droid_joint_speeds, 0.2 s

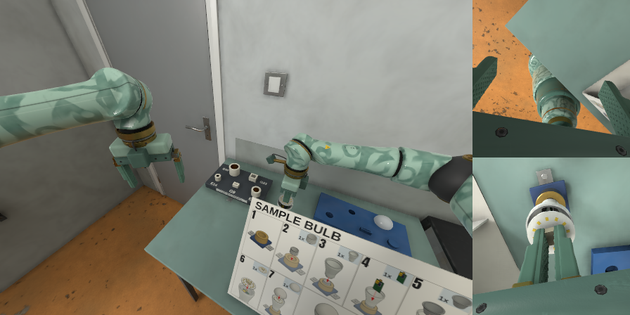R joints 86 48 -92 101 -128 100 -32, 470 -243 134, -1 0 -100, 82 -58 0, 8. L joints 108 36 -91 103 140 -116 106, 452 149 297, 0 0 -100, 0 -100 0, 110. Torso joints 389. Base. Camera 136 -12 589, 79 -11 -60, -14 -99 0

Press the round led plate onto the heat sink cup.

[-0.02, -0.03, -0.01, -0.03, -0.01, -0.02, 0.02, 1.00, -0.01, 0.01, 0.00, 0.00, 0.00, 0.00, -0.01, 0.00, 0.000, 0.000, 0.000, 0.00]
